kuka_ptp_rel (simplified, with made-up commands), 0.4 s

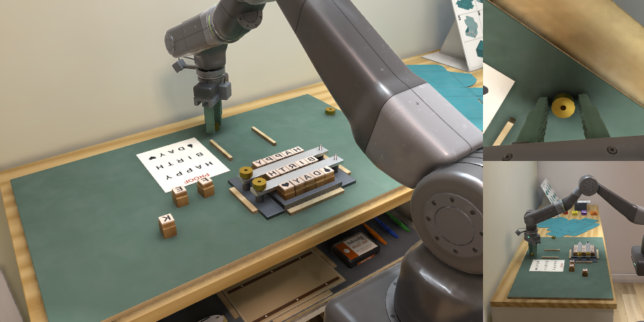R joints -5 67 45 0 68 -35, 756 -5 27, 0 1 -100, 64 -77 -1, 35. Torso joints 482. Base. Camera -143 423 528, 74 -42 -52, -51 -86 -3

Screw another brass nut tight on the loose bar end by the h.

PTP_REL {A1 -0.02, A2 -0.39, A3 0.04, A4 0.00, A5 0.34, A6 0.02}
GRIP(0.4)
